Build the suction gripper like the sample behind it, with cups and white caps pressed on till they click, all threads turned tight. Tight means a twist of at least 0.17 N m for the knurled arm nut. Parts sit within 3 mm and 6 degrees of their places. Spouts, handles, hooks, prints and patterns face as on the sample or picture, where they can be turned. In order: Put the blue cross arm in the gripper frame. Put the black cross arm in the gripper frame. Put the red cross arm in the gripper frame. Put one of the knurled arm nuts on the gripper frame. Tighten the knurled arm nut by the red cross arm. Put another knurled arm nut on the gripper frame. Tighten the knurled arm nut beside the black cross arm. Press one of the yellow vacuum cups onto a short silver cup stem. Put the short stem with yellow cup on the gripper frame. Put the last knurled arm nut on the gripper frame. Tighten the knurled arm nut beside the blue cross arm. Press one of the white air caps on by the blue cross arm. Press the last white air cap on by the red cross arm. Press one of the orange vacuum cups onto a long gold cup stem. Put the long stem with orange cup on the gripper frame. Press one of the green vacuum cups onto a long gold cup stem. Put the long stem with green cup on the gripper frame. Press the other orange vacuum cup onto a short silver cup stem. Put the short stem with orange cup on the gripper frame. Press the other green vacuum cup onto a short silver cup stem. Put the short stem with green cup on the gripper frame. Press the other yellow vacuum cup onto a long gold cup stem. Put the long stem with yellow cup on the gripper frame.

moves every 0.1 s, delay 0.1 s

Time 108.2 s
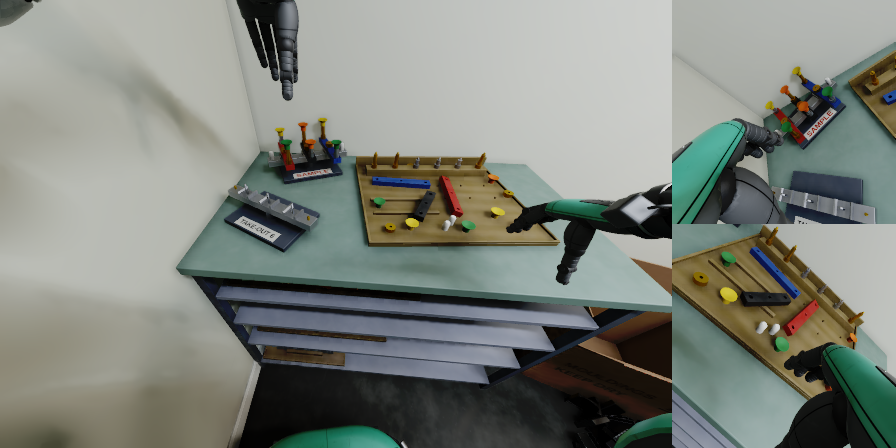C543 R595582315500600500490500599096t515488623i521606624m504606625r487607622l472604602e622572219 L483525353500600501511501401096t515512623i521394624m504394625r487393622l472396602e424516282 E494535

hold
R502493499 L507500499
R506483498 L517500498
R512471498 L532499496
R516460497 L545499495
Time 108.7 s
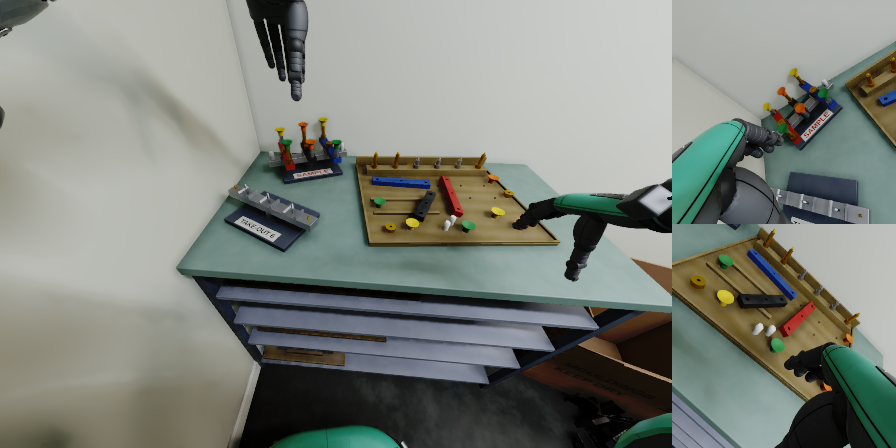C543 R598576314500600500490500599096t515488623i521606624m504606625r487607622l472604602e623571221 L490525352500600500511500401096t515512623i521394624m504394625r487393622l472396602e430515283 E494535

R516458497 L546499495
R513466497 L537500496
R507479498 L521500497
R502490499 L508500498
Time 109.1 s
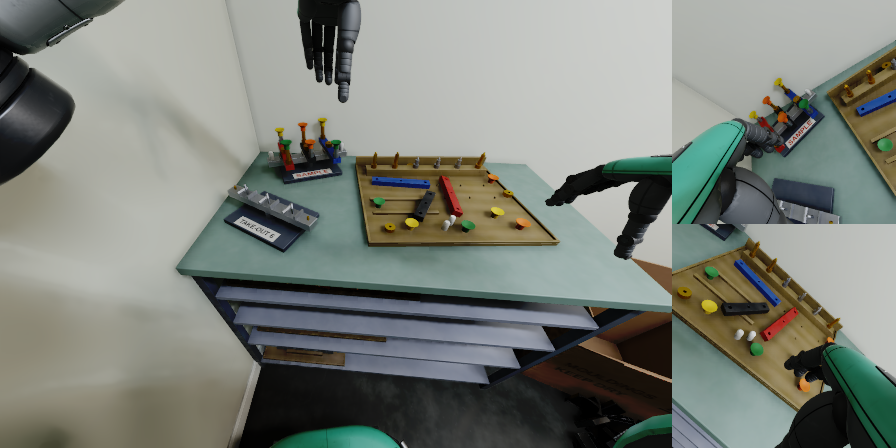C543 R603562313500600500490500599096t515488623i521606624m504606625r487607622l472604602e625566227 L505525350499600500511500401096t515512623i521394624m504394625r487393622l472396602e441514285 E494535

hold
hold
hold
B500499503
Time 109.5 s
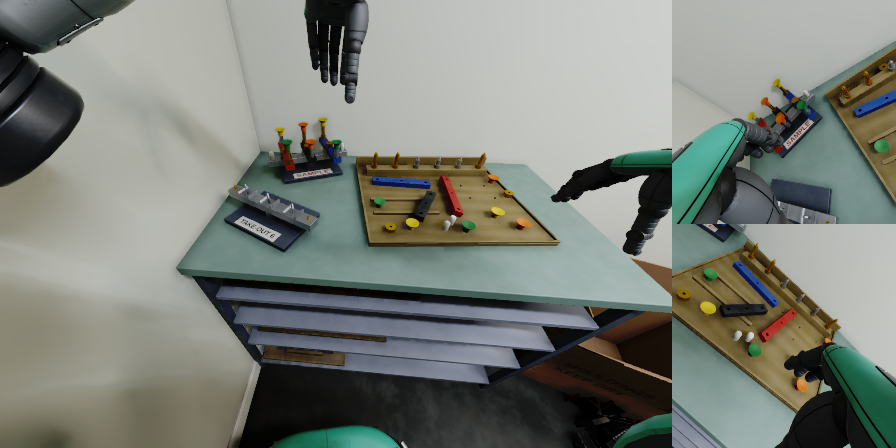C543 R603561313500600500490500599096t515488623i521606624m504606625r487607622l472604602e626566227 L505525350500600501511501401096t515512623i521394624m504394625r487393622l472396602e442514285 E494535

B500495512
B500490524
B500485537
B499480548
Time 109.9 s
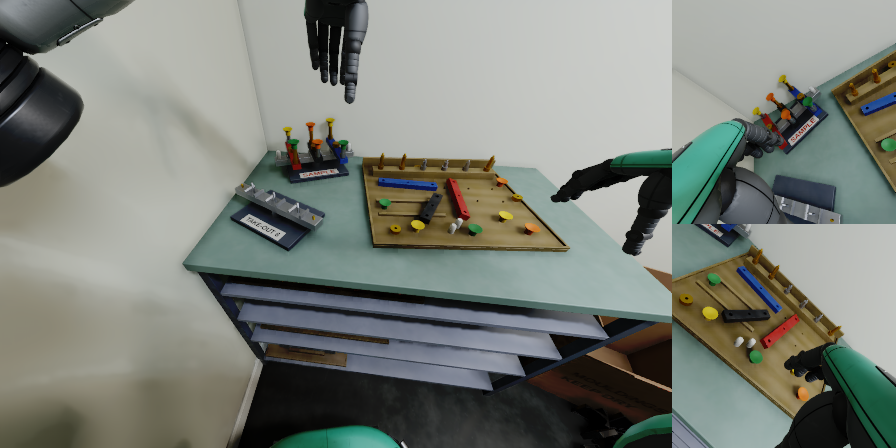C543 R603561313500600500490500599096t515488623i521606624m504606625r487607622l472604602e626566227 L505525350500600501511501401096t515512623i521394624m504394625r487393622l472396602e442514285 E494535

B500476558
B500473566
B501471572
B500469577
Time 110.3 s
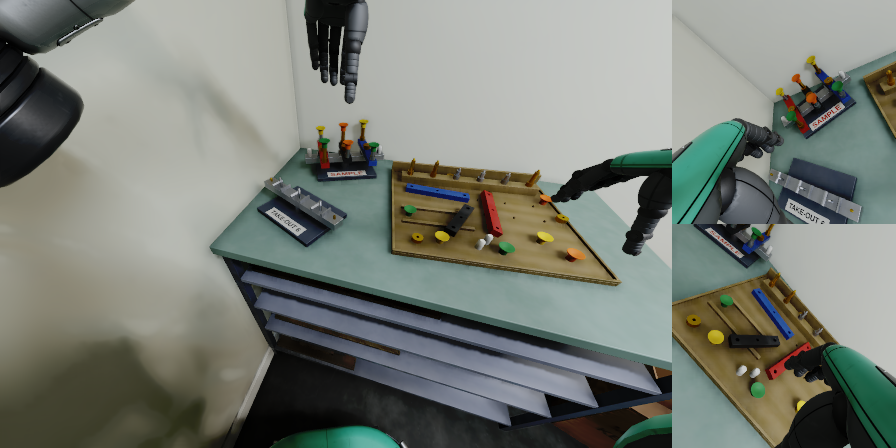C543 R603561313500600500490500599096t515488623i521606624m504606625r487607622l472604602e625566227 L505525350500600501511501401096t515512623i521394624m504394625r487393622l472396602e442514285 E494535

B501468579
B501467580
B501468579
L500500501 B500470576
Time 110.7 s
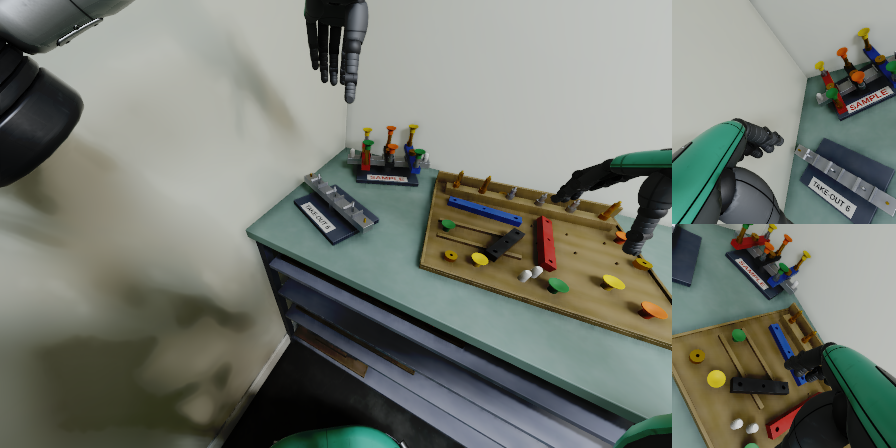C543 R603561313500600500490500599096t515488623i521606624m504606625r487607622l472604602e625566227 L505525350500600501511501401096t515512623i521394624m504394625r487393622l472396602e441514285 E494535

B500472570
B500474562
B500478554
B500483544
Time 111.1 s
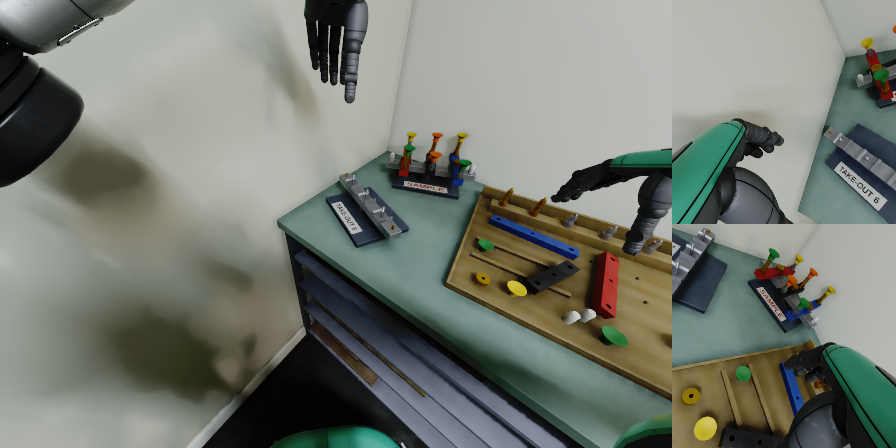C543 R603561313500600500490500599096t515488623i521606624m504606625r487607622l472604602e625566227 L505525350500600501511501401096t515512623i521394624m504394625r487393622l472396602e441514285 E494535

B500487532
B500492520
hold
hold
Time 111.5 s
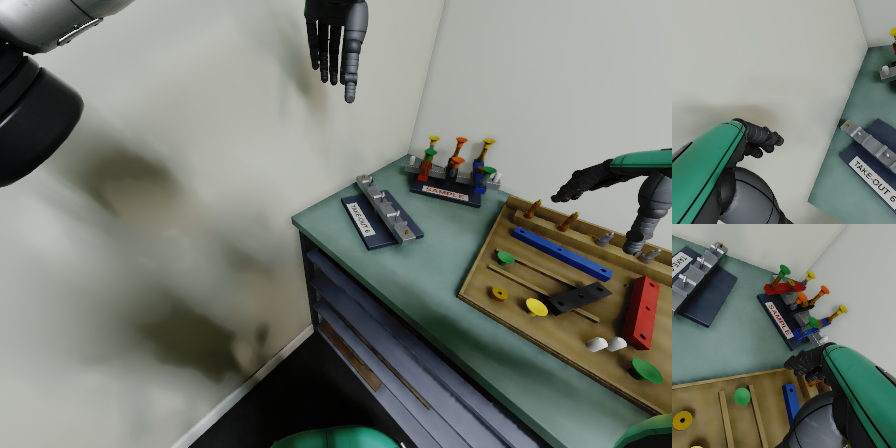C543 R603561313500600500490500599096t515488623i521606624m504606625r487607622l472604602e625566227 L505525350500600501511501401096t515512623i521394624m504394625r487393622l472396602e441514285 E494535

hold
hold
hold
hold
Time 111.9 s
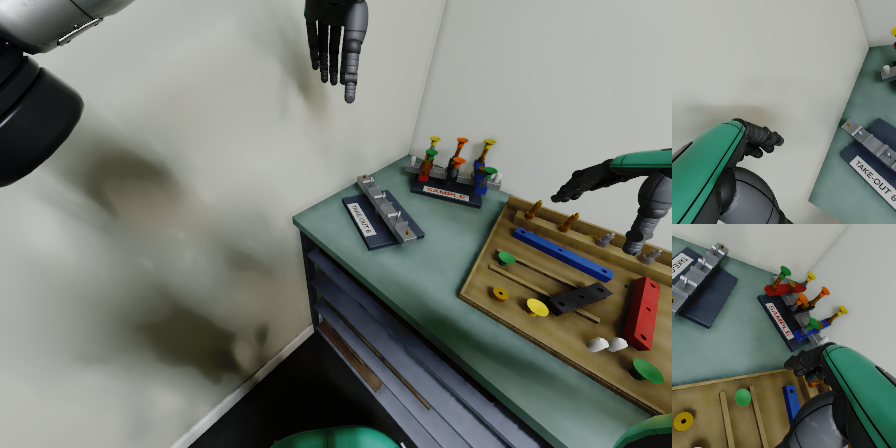C543 R603561313500600500490500599096t515488623i521606624m504606625r487607622l472604602e626566227 L505525350500600501511501401096t515512623i521394624m504394625r487393622l472396602e442514285 E494535

E490499
E466497
E433495
E400492
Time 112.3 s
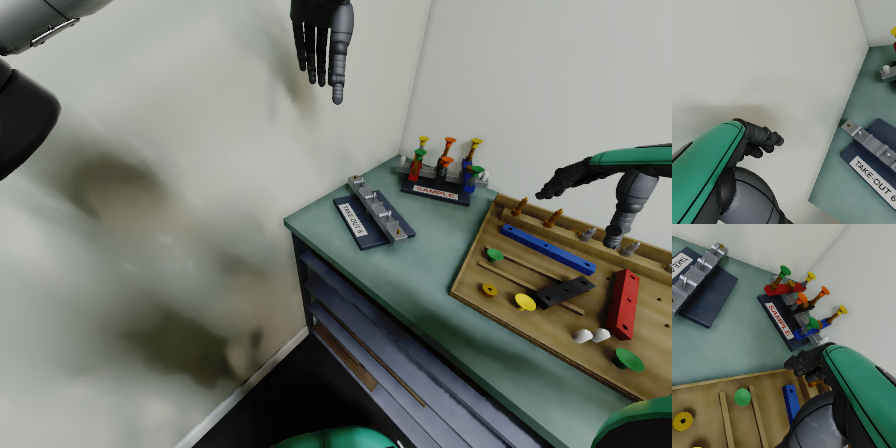C542 R593561323500600500479500598096t515488623i521606624m504606625r487607622l472604602e625566240 L492525350500600501521501402096t515512623i521394624m504394625r487393622l472396602e436514278 E488535

E376490
E368490
E376490
E400492
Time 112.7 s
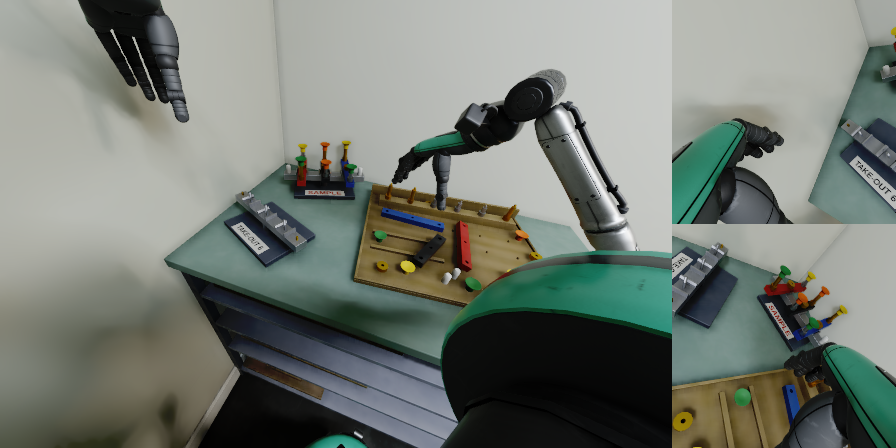C538 R533563355500600500433500574096t515488623i521606624m504606625r487607622l472604602e601568299 L432527329499600500567501426096t515512623i521394624m504394625r487393622l472396602e418515238 E458532

E436495
hold
hold
hold
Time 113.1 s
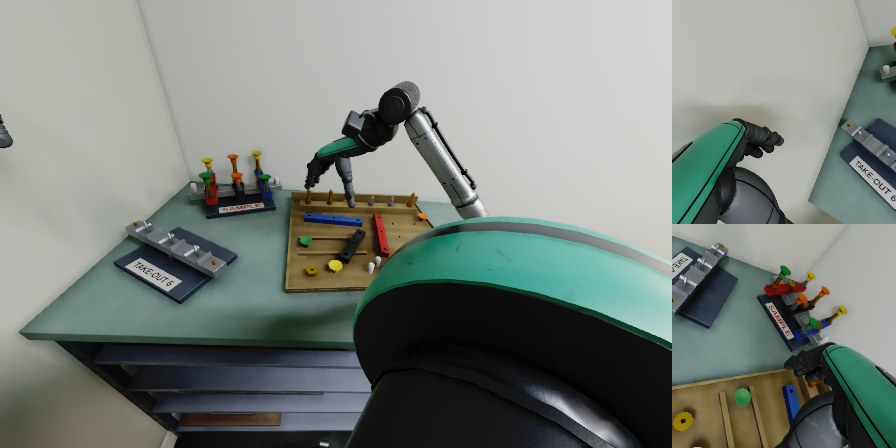C536 R504564359500600500419500558096t515488623i521606624m504606625r487607622l472604602e583569319 L411528311499600500582501442096t515512623i521394624m504394625r487393622l472396602e418516220 E445532

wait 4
Rr500499500
Ri501500500m501500500r500482501l500495503
Ri502500500r501452490l503467506
Rm502500500r502437461l507440489
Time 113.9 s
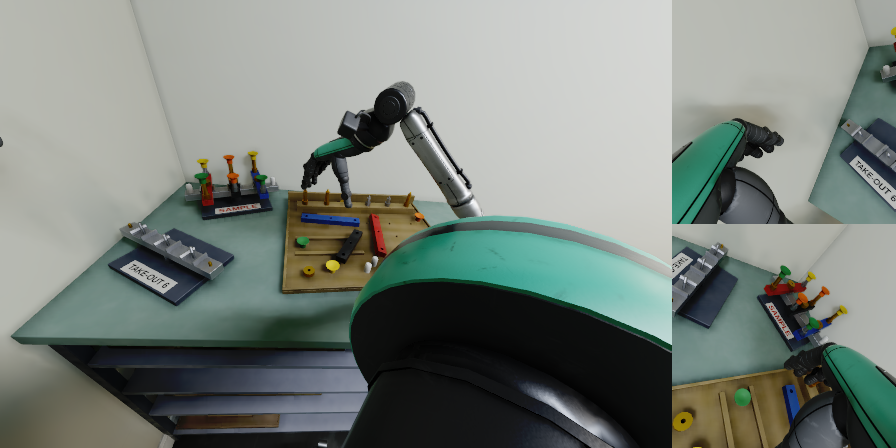C536 R503564359500600500418500558096t515488623i522605624m505606625r488586622l472596607e583569319 L411528310499600500582501442096t515512623i521394624m504394625r487393622l472396602e418516219 E445531

Ri502500500r502454449l507441461
Rr502480458l503468454
Rr501497482l501493468
Rl501501490
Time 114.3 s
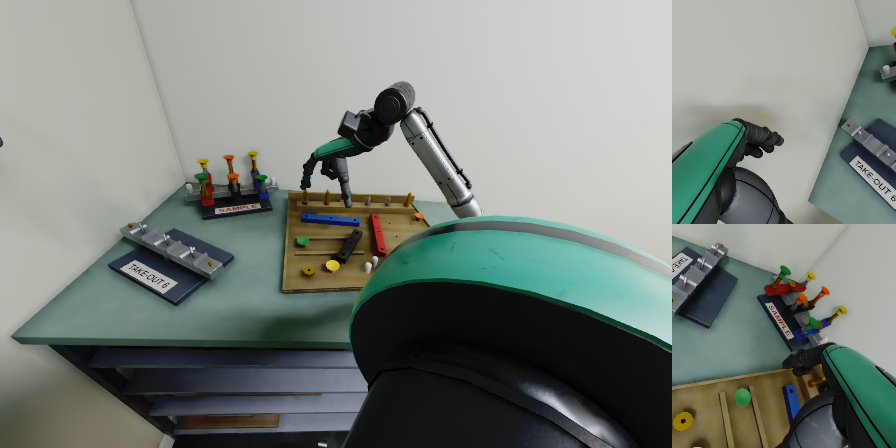C536 R503564359500600500418500558096t515488623i524605624m506606625r490540571l478539564e583569319 L411528310499600500582501442096t515512623i521394624m504394625r487393622l472396602e418516219 E445531

R500500501t500502501i500495501m500498500r500500495l500501495 L500500499
R501503507500504500500t500507501i500489501m500492500l500500497 L501500491
R502508515500509500500t500511501i500486501m500488500 L502501480e488499482
R503514521500513500500t500512501i500488500m500488500 L502502466e482495468
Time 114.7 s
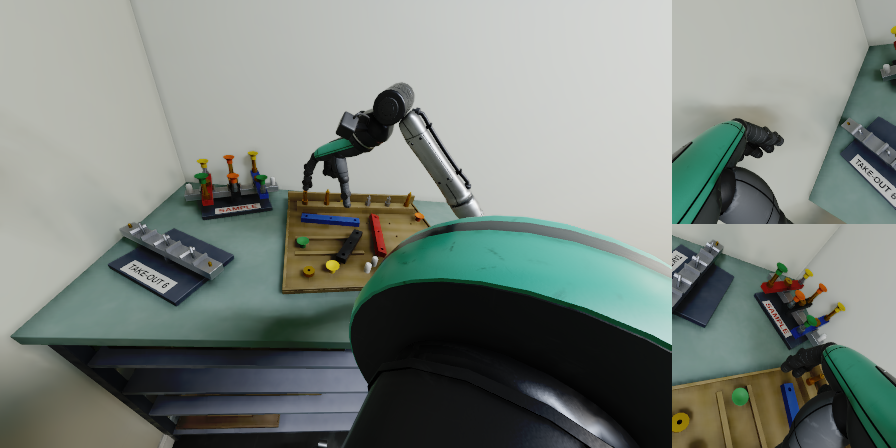C536 R504565362500600500422500563088t515494624i524595626m506599625r490540566l478539560e583569319 L411528307499600500582501442096t515512623i521394624m504394625r487393622l472396602e415516216 E445531

R504519525500516500500t500513500i500489500m500488500 L503503455
R505521527500518500500t500512500i500489500m500488500 L504502449
R504523527501518500500t500512500i500489500m500488500 L504504448e483500454
R504523527501518500500t500512500i500489500m500488500 L504503448e487497451
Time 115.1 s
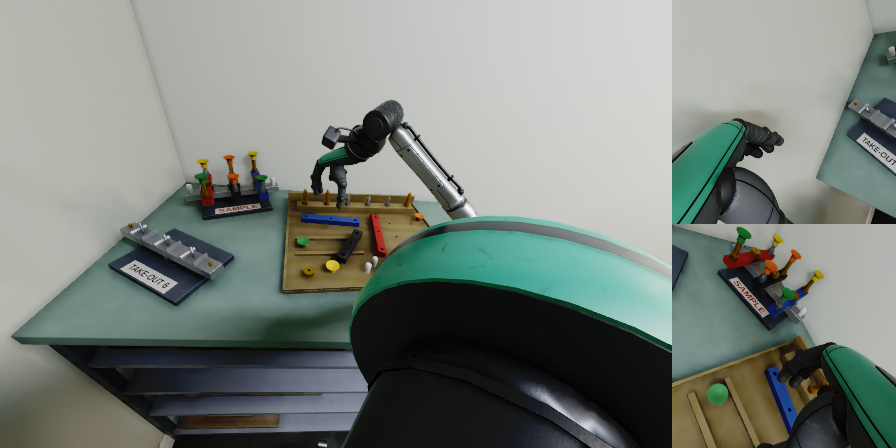C536 R505574373500600499439500580059t515509624i524581626m506584625r490540566l478539559e584569318 L413530287499600501582501442096t515512623i521394624m504394625r487393622l472396602e407517198 E445531

R504523527501517500500t500511500i500495500m500489500 L505503447e491496450
R504523526501517500500t500503500i500496500m500495500 L505503447e495496449
R504524526500518500500t500502500m500497500 L505503447
R504524526500518500500i500498500 L504504448
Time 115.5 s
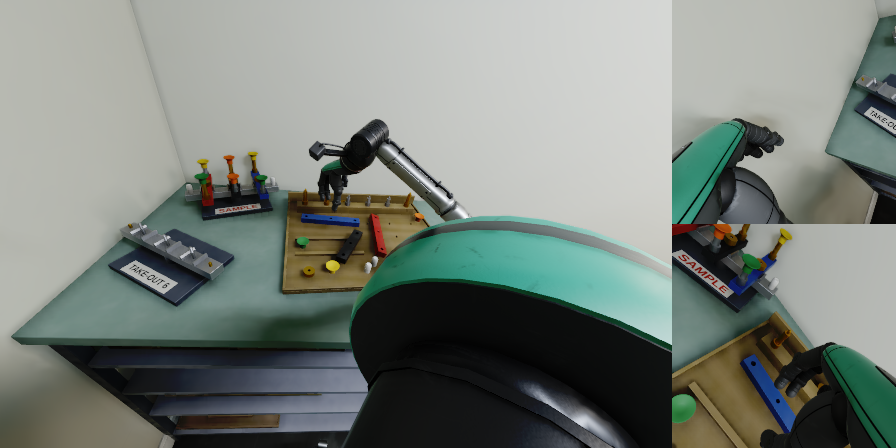C536 R507584384500600499461501592043t515517625i524574626m506575625r490540566l478539559e583568319 L414531265499600501582501442096t515512623i521394624m504394625r487393622l472396602e404516177 E445531

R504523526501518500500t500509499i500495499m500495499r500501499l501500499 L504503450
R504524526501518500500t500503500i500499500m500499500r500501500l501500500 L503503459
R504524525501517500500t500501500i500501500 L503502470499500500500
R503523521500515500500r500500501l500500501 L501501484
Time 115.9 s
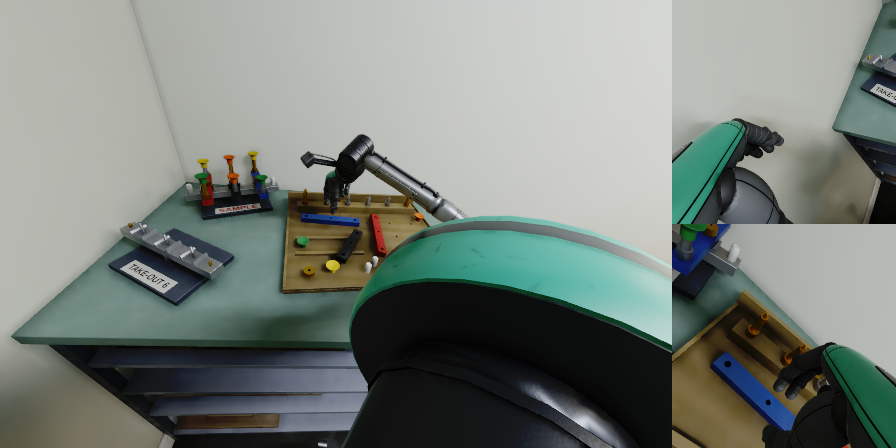C536 R509594395500600500486500599036t515521624i524572625m506573625r490541566l479539559e581564323 L416533248499600501582501443096t515512623i521394624m504394625r487393622l472396602e405520162 E445531

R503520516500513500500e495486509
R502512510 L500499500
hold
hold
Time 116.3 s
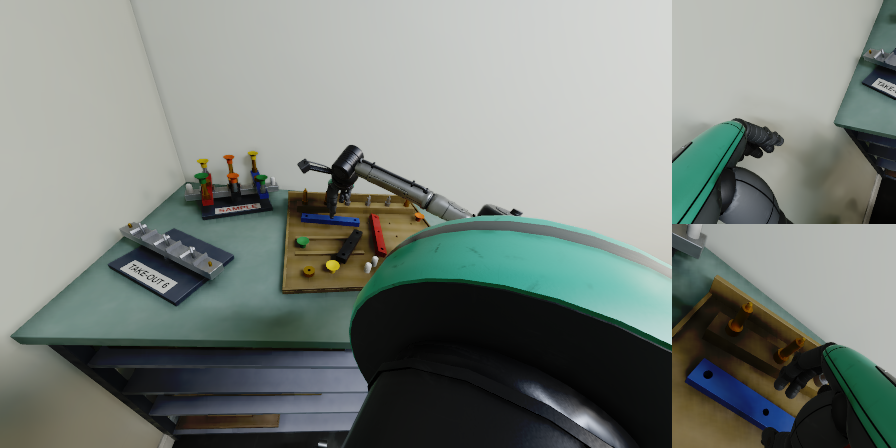C536 R510600400500600500498500600039t515520624i524574625m506573625r490540566l479539560e580560325 L416533247499600500582501442096t515512623i521394624m504394625r487393622l472396602e405521160 E445531

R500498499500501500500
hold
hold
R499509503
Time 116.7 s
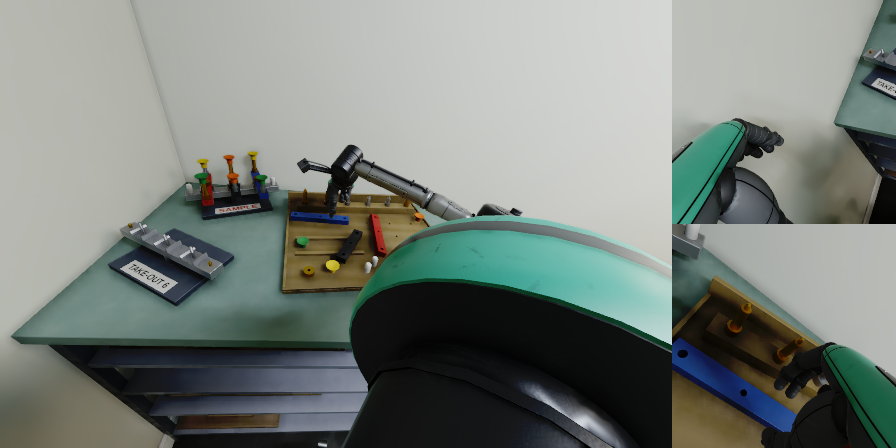C536 R510600400500600500499500600039t515520624i524574625m506573625r490540566l479539560e580560325 L416533247499600500582501442096t515512623i521394624m504394625r487393622l472396602e405521161 E445531

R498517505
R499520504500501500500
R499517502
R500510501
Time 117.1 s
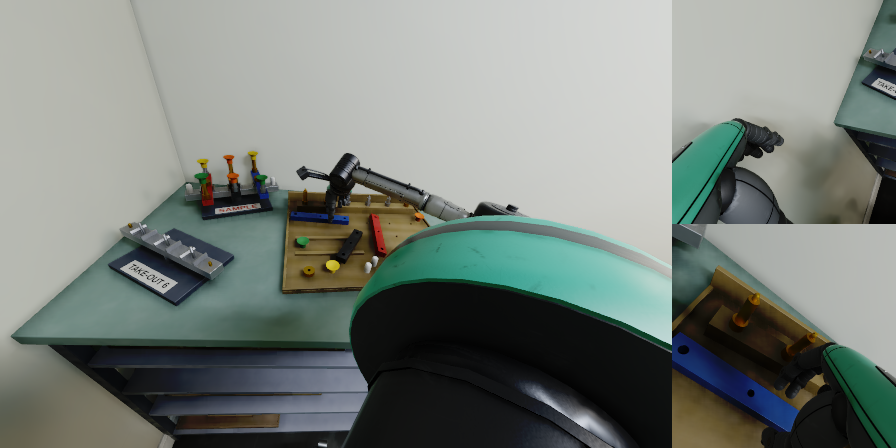C536 R509607401500600500499500600039t515520624i524574625m506573625r490540566l479539560e579559326 L416533247499600500582501442096t515512623i521394624m504394625r487393622l472396602e405521161 E445531

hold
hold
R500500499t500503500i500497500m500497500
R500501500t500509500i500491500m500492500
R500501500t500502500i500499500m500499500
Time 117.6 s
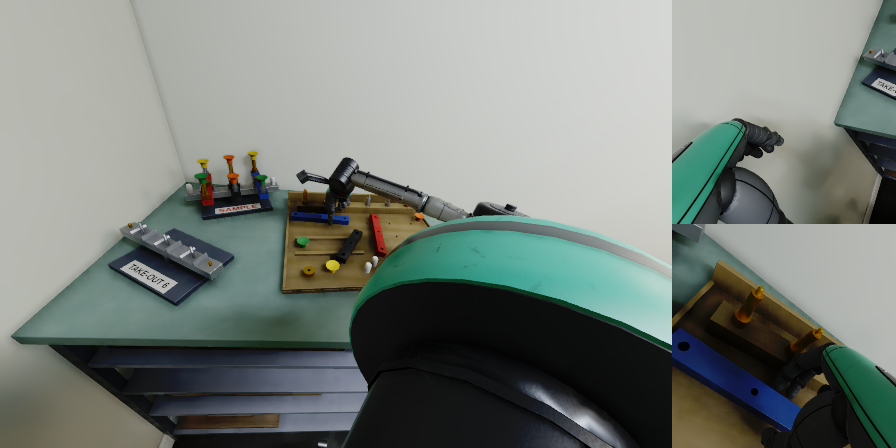C536 R509608401500600500499500600036t515521624i524572625m506572625r490540566l479539560e579559326 L416533247499600500582501442096t515512623i521394624m504394625r487393622l472396602e405521161 E445531

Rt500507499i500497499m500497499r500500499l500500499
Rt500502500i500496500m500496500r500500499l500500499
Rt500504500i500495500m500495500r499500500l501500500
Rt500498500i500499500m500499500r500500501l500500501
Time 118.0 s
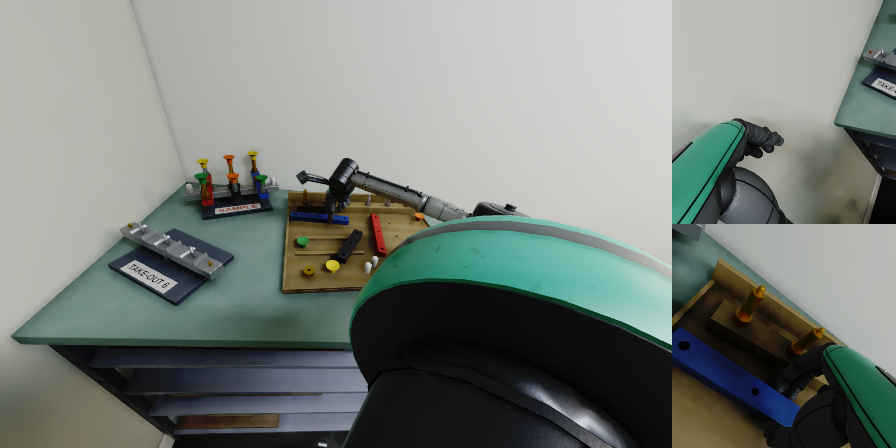C536 R509608402500600500499500600026t515527624i524568625m506568625r490540566l479539559e579559326 L416533247499600500582501442096t515512623i521394624m504394625r487393622l472396602e405521161 E445531

Rt500504499i499499499m500499499r500500499l501500500
Rt501510497i499497499m500497498r500500497l500500498
Rt501514497i499494499m500494498
Rr500500497l501500497
Rt501512497i499493498m500493498r500500497
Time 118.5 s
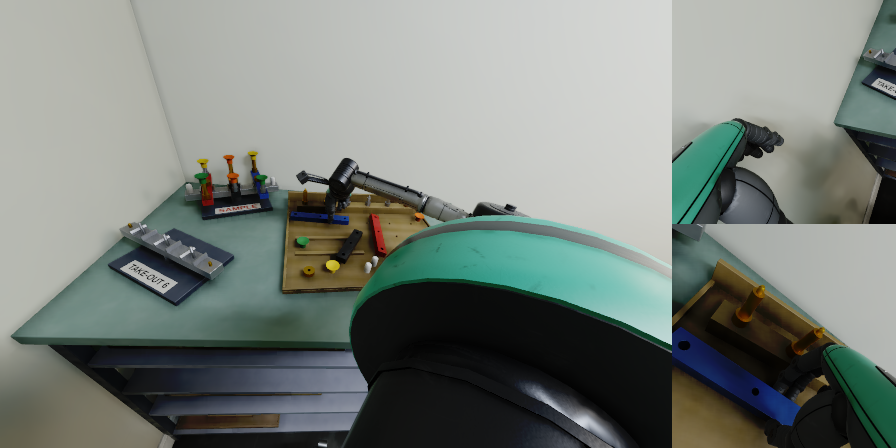C536 R509608401500600500499500600024t515529624i523567625m506567625r490540564l479539558e579559326 L416533247499600500582501442096t515512623i521394624m504394625r487393622l472396602e405521161 E445531

R500499500t501512497m500492498l501501497
R498491498500499500500i499493498r500500497
R493482494500496500500m500493498l500500498
R481478483500491500500t501513496r500501497l500500498
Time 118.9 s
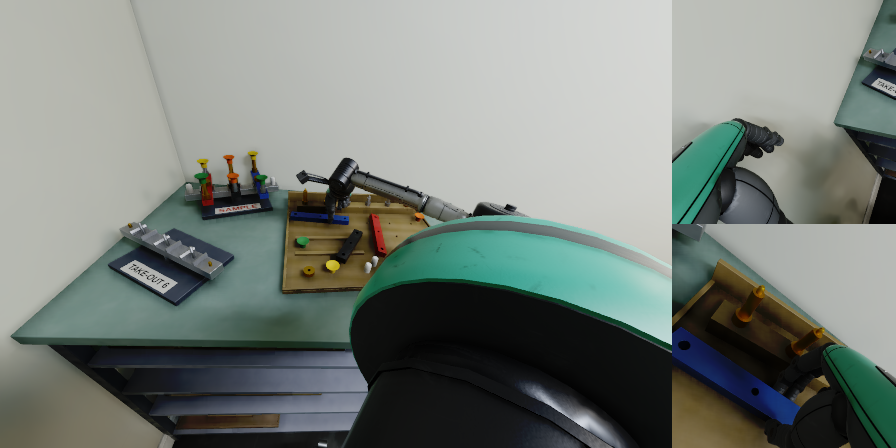C536 R508606401500600500498500600023t516528624i523567625m506566625r490540560l479540555e579559326 L416533247499600500582501442096t515512623i521394624m504394625r487393622l472396602e405520161 E445531

R469479472500485500500
R459480465500482500500
R454482463500481500500m500497498r500501498l500501498e493484509
R452486462499480501500i501490498m500499499e493477510
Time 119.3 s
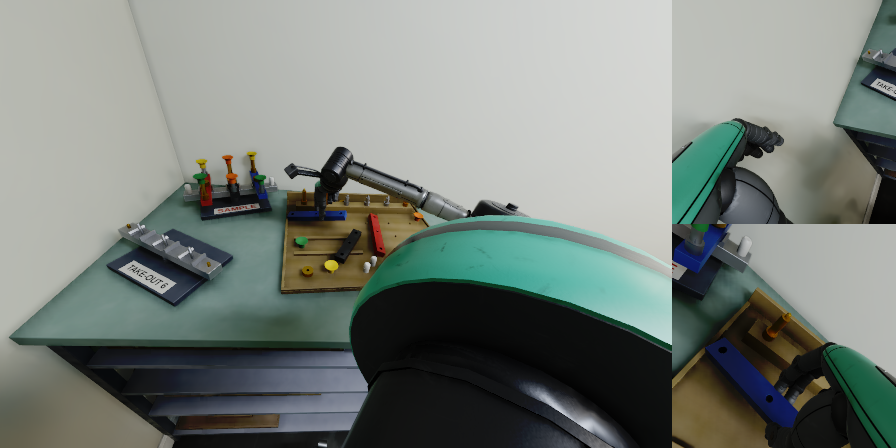C536 R496597390501600501479499598030t515522625i522570626m506564624r490541558l479540553e576556328 L416533247499600500582501442096t515512623i521394624m504394625r487393622l472396602e404521161 E445531

R452490461498479501500t500523495m500496499
R455492462497479499500t497516497m500497500r499501499l500501499
R458487463498480500500t499505499m500497500
R460486463499481500500t498489504i501504502m500502502r500499507l501499506
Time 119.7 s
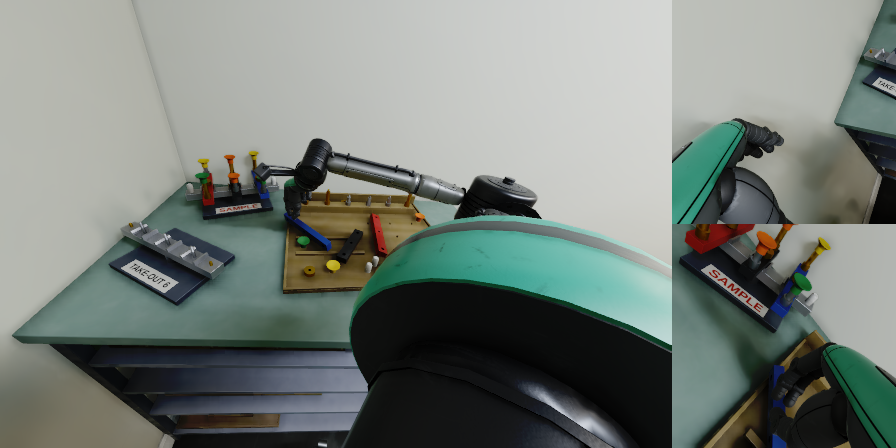C536 R478592374501600500452501588005t516541621i523560624m506561623r490542556l478541551e573543333 L416533247500600500582500442096t515512623i521394624m504394625r487393622l472396602e406520161 E445531

R474491474499487500500t499491503r500498510l501498509
R489497490t500498501i500500501m500499500r500499507l501498506
R498501499499499501500t500499500i500499500m500499500r500500504l500499504
Rt500498501m500500501l500500501
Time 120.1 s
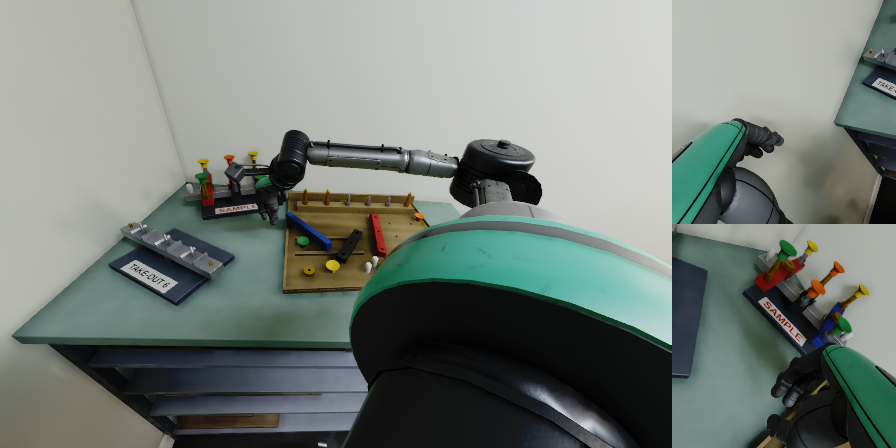C536 R469589366501600499440501580013t515535623i524563625m506562625r490540565l479539558e568536335 L416533247499600500582501442096t515512623i521394624m504394625r487393622l472396602e405521161 E445531

Rm500501501
hold
Rt500499500
hold
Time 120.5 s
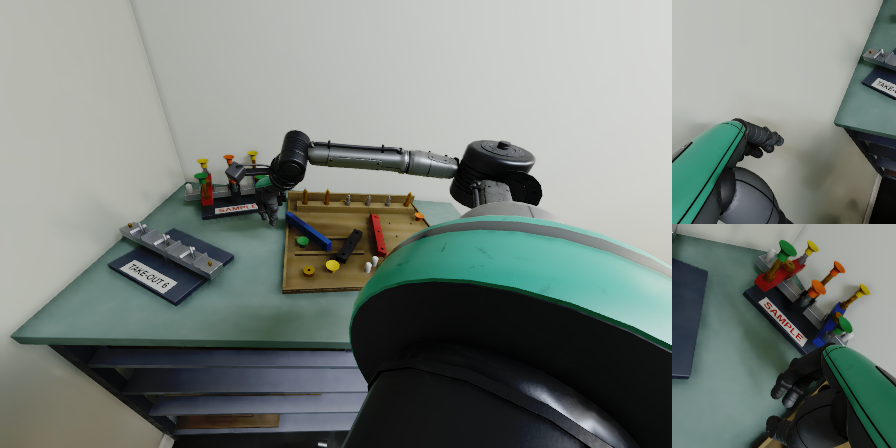C536 R469589366501600499440501580016t515532625i524562625m506562625r490540566l479539559e568536335 L416533247499600500582501442096t515512623i521394624m504394625r487393622l472396602e405521161 E445531

hold
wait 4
R502499501500501500500
R503499502500502500500
R505499504500503500500
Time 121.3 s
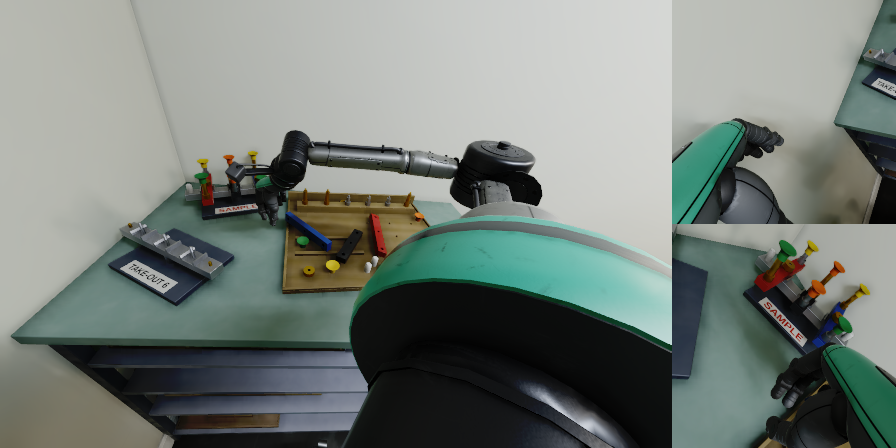C536 R469589366501600499440501580016t515531624i524562625m506562625r490540566l479539559e569537334 L416533247499600500582501442096t515512623i521394624m504394625r487393622l472396602e405521161 E445531

R507499505500505499500e502500498
R508499506500506499500e502499498
R509498507500507500500e502498497
R510500507499508500500e503500497
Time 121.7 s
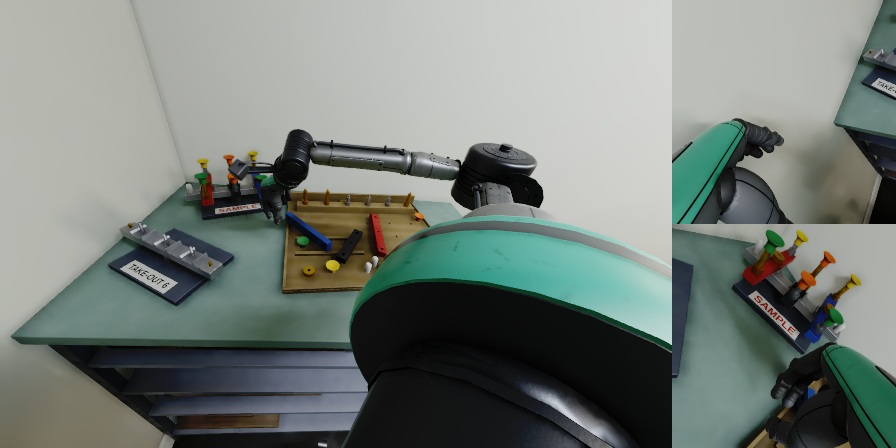C536 R472589369501600499446502584016t515531624i524562625m506562625r490540566l479539559e570537334 L416533247499600500582501442096t515512623i521394624m504394625r487393622l472396602e405520161 E445531

R511499508499508500500e502501497
R512500508499509499500e503503498
R512499508499510499500e503503498
R513500507499510500500e503503498 Le501500500
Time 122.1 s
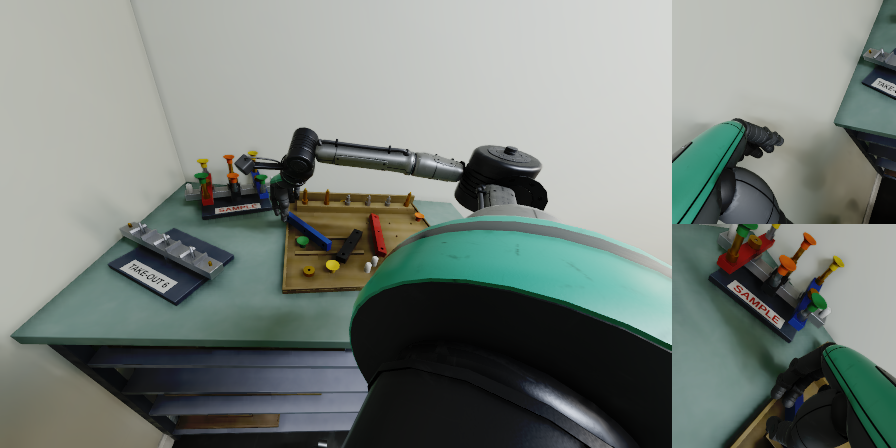C536 R477588372501600497458503590016t515531624i524562625m506562625r490540566l479539559e571538333 L416533247499600500582501442096t515512623i521394624m504394625r487393622l472396602e405520161 E445531

R512500506499510500500e504503498
R511499506499511500500e501503499
R511501505499511499500e501505500
R510501505499511500500
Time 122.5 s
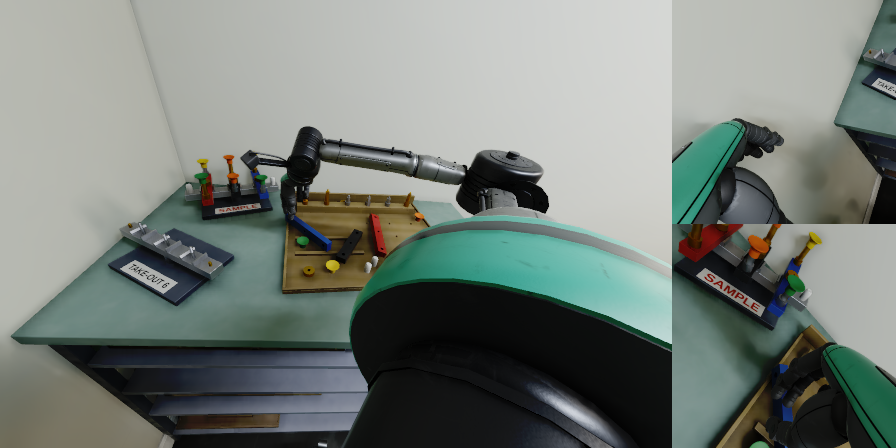C536 R481589375500600495472505596016t515531624i524562625m506562625r490540566l479539559e572540333 L416533247499600500582501442096t515512623i521394624m504394625r487393622l472396602e405520161 E445531

R509500504499511500500e500507500 Le501499499
R508500503500510500500
R506499503500510500500e499510501
R505499502500510499500
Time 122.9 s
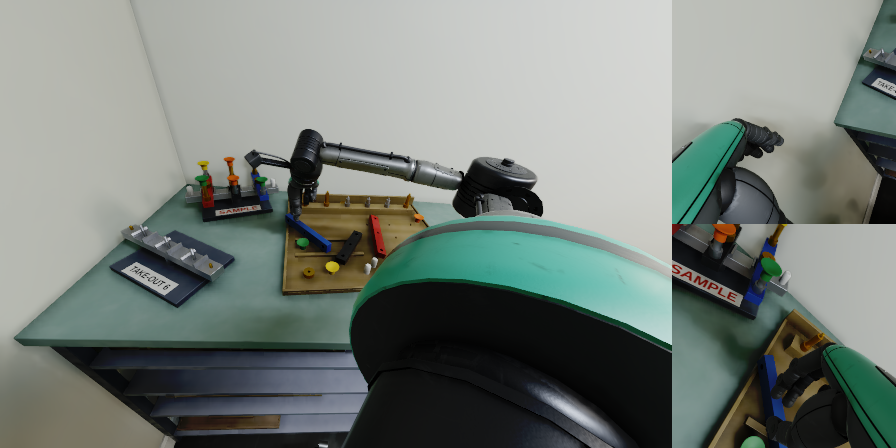C536 R484590377499600494487505599016t515531624i524562625m506562625r490540566l479539559e572542333 L416534247499600500582501442096t515512623i521394624m504394625r487393622l472396602e405521161 E445531

R503499502500509500500e496516502
R503497502500508500500e496498502
R504496502501508499500e497493503
R502498500501508499500e495498504
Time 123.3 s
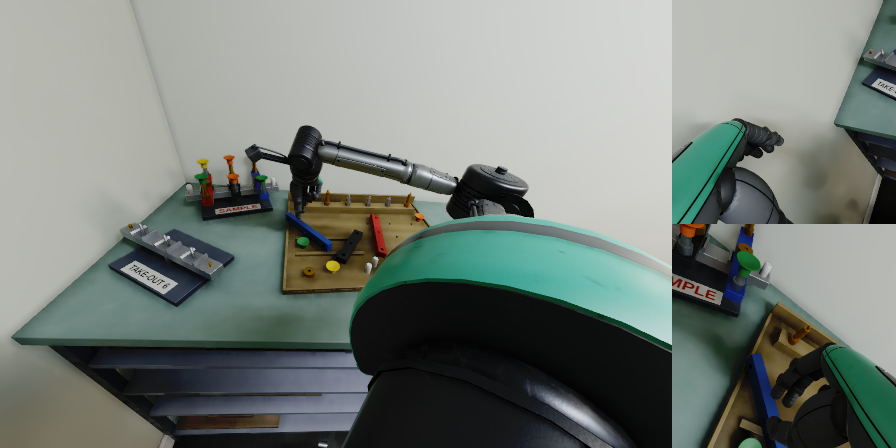C536 R486589377499600494500506600016t515531624i524562625m506562625r490540566l479539559e570545334 L416533247499600500582501442096t515512623i521394624m504394625r487393622l472396602e405521161 E445532

R501494502502508499500
R502495502501507499500e496499503
R502497501501506499500e497498503
R501495502502505500500
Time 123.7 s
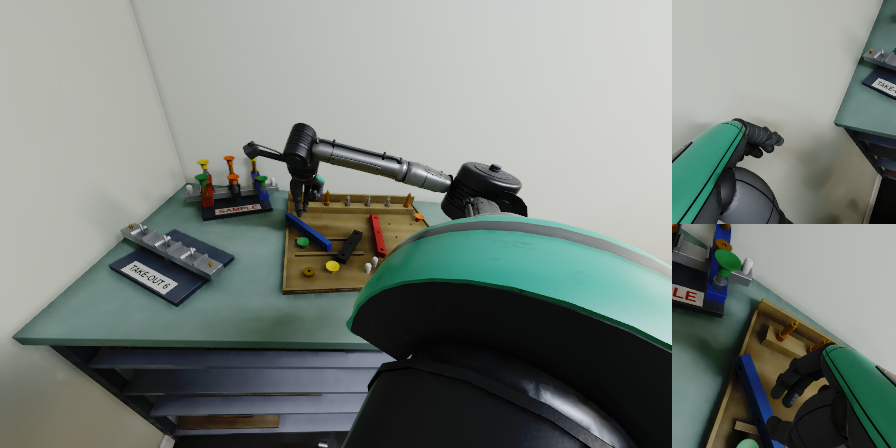C536 R487588378499600496511504599016t515531624i524562625m506562625r490540566l479539559e568545335 L416533247499600500582501442096t515512623i521394624m504394625r487393622l472396602e405521161 E445531

R501495501502505500500e497497502 Le501500500
R501496501501504499500e497498503
R501495501501504499500e498497503
R501497501501503499500
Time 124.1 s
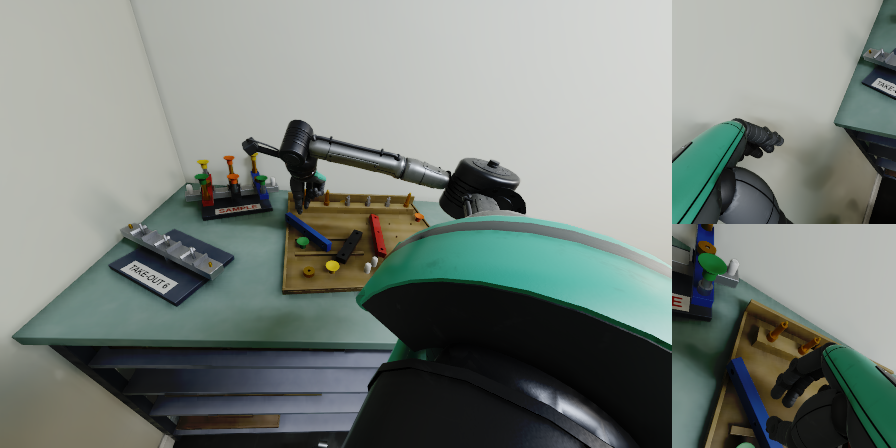C536 R488585378500600498517502598016t515531624i524562625m506562625r490540566l479539559e567543336 L416533247499600500582501442096t515512623i521394624m504394625r487393622l472396602e405520161 E445531

R501497501501502500500
R501499500501501500500
hold
R500499500
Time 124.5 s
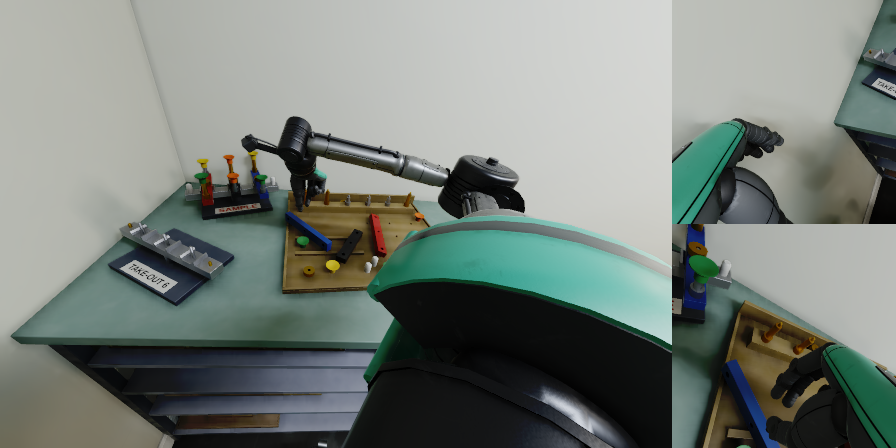C536 R488584379500600500520500598016t515531624i524562625m506562625r490540566l479539559e567543336 L416533247499600500582501442096t515512623i521394624m504394625r487393622l472396602e405520161 E445531

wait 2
R500500500500501500500m500501500
R502503500500506500500t500494500i500506500m500506500
R504506501500512500500t500493500i500507500m500507500
R504510501500515500500
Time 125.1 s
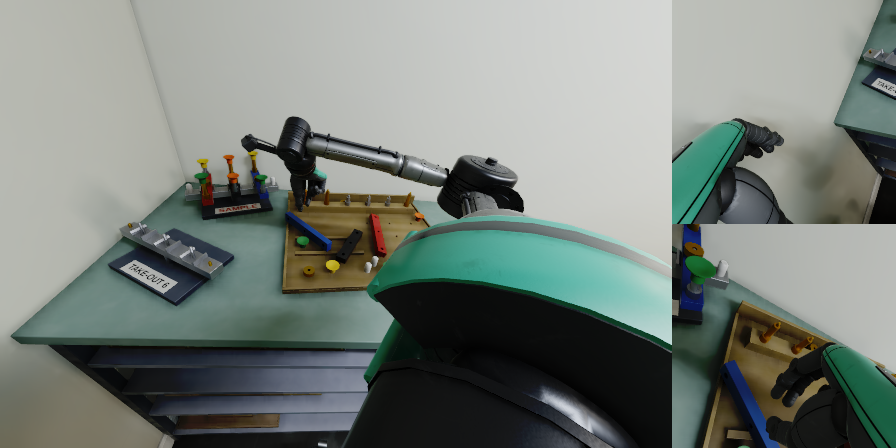C536 R488585379500600500526500597021t515529624i524565625m506565625r490540566l479539559e565543336 L416533247499600500582501442096t515512623i521394624m504394625r487393622l472396602e405520161 E445531

R504512501500516500500
R504514501500517500500
R504514500500517499500
R504514500500517499500
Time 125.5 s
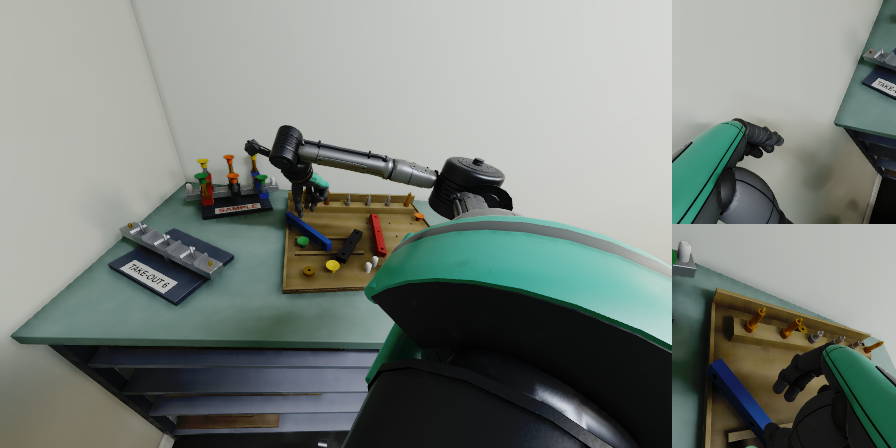C536 R490590379500600500548500588030t515525624i524569625m506569625r490540566l479539559e561545338 L416533247499600500582501442096t515512623i521394624m504394625r487393622l472396602e405520161 E445531

R503513501500516500500
R503513501500515500500
R502512500500514500500
R501507500500509500500
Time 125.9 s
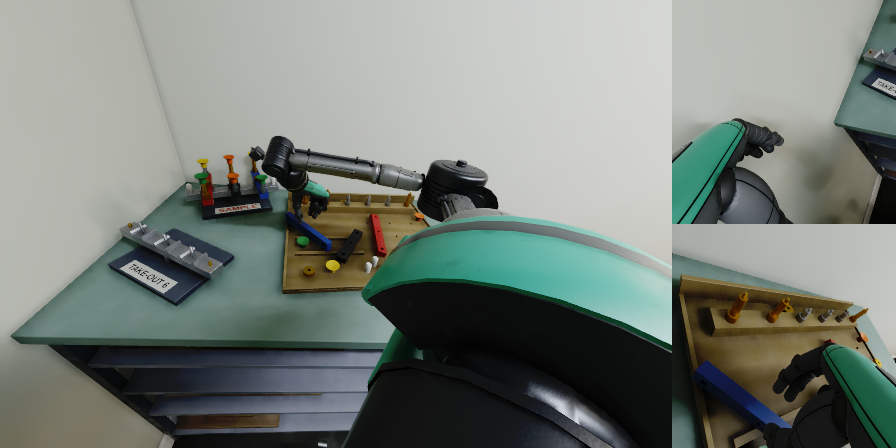C536 R491596380500600500567500575030t515525624i524569625m506569625r490540566l479539559e557547339 L416533247499600500582501442096t515512623i521394624m504394625r487393622l472396602e405520161 E445531

R500502500
hold
hold
R500505499e500498500
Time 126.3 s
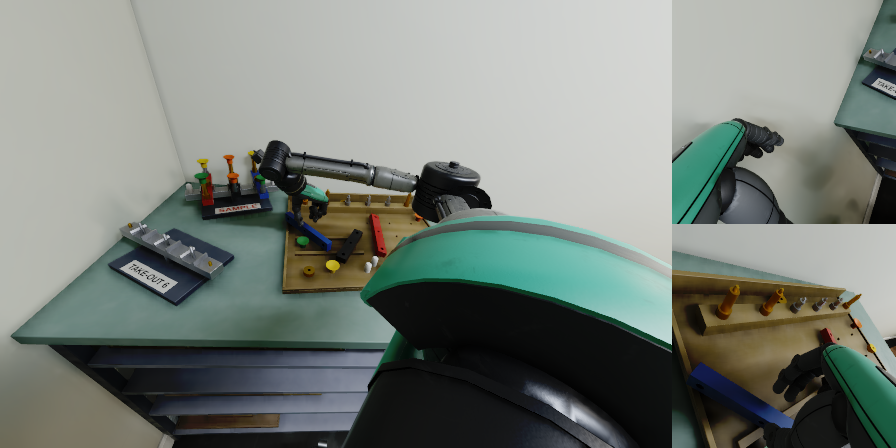C536 R491597380500600500570500571030t515525624i524569625m506569625r490540566l479539559e556548340 L416533247499600500582501442096t515512623i521394624m504394625r487393622l472396602e405520161 E445531

R500511499e500500500
R499514499e497500501
R500513499e497501501
R500507500e499501500
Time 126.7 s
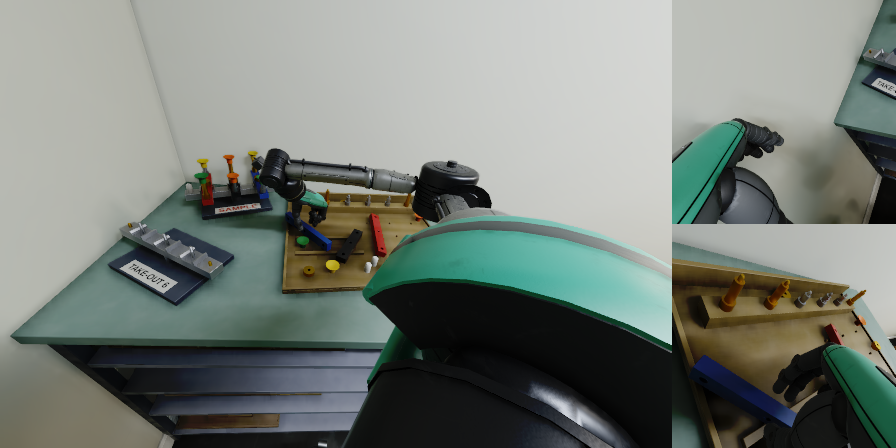C536 R491602379500600500570500571030t515525624i524569625m506569625r490540566l479539559e556547340 L416533247499600500582501442096t515512623i521394624m504394625r487393622l472396602e405520161 E445531

hold
hold
hold
R500500500t500503500i500498500m500497500
Rt500509500i500492500m500491500
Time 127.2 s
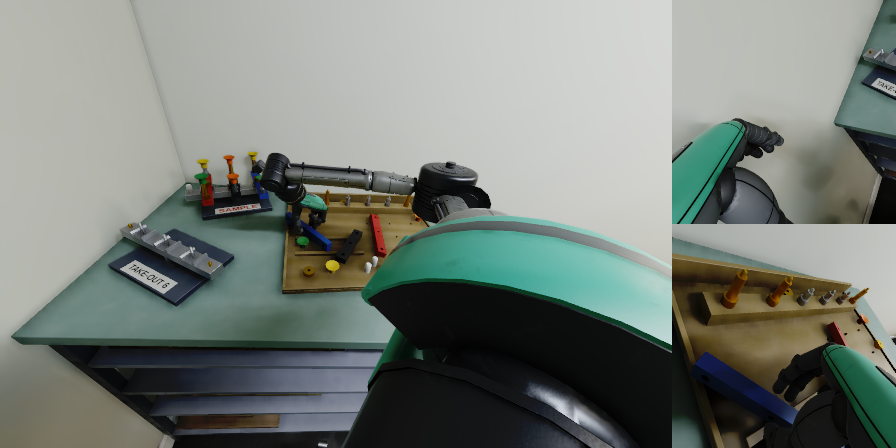C536 R491603379500600500570500571030t515525624i524569625m506569625r490540566l479539559e555548340 L416533247499600500582501442096t515512623i521394624m504394625r487393622l472396602e405520161 E445531

R500500500t500511500i500489500m500489500
R500500500t500503499i500499499m500498499
Rt501506498i499498499m500498498r500500498l500500499
Rt501511496i499497498m500496497r500500497l501500497
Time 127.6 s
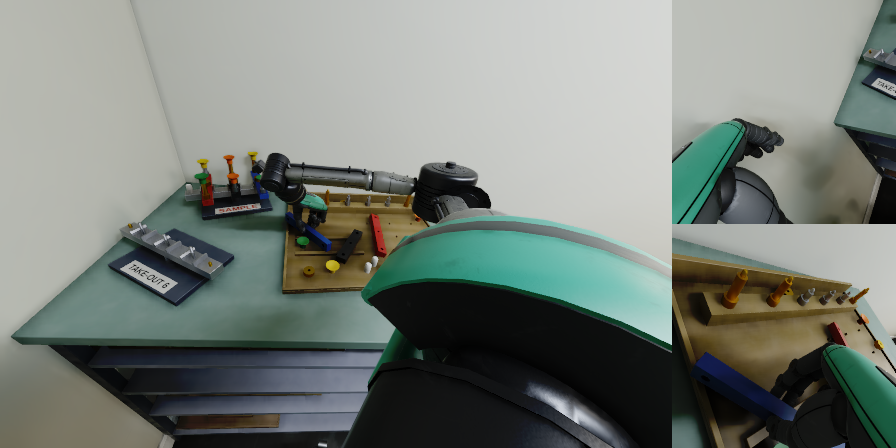C536 R491604379500600500570500571016t515532624i524563625m506562625r490540566l479539559e555548340 L416533247499600500582501442096t515512623i521394624m504394625r487393622l472396602e405520161 E445531

R500500500499501501500t501513496i499495499m500494498
R502499502494501505500t501511497r500500497
R504498504489500510500i499495499r500500497l501500497
R506499505487500513500m499494498
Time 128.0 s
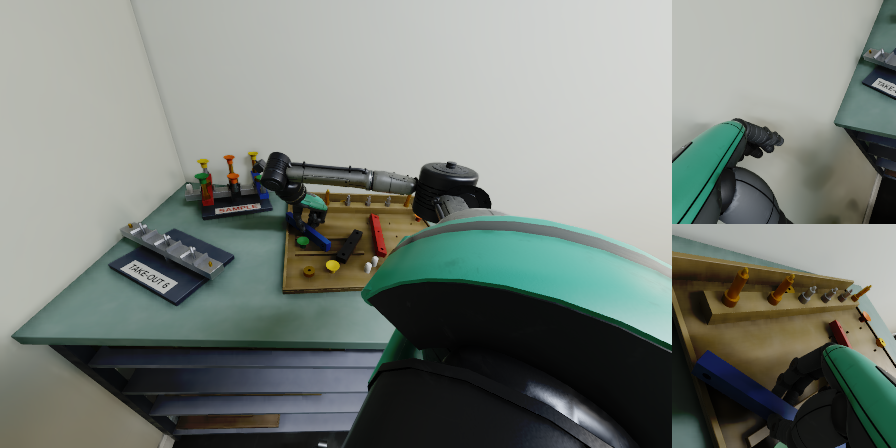C536 R491604380495600494571507570013t515534623i523562625m507562625r490540562l479539557e558547339 L416533247499600500582501442096t515512623i521394624m504394625r487393622l472396602e405520161 E445531

R506499505487500514500t501511497i500494499r500500497
R506499505486500514500m500493498r500501497l500500498
R506500506486500514500
R506500506486500514500
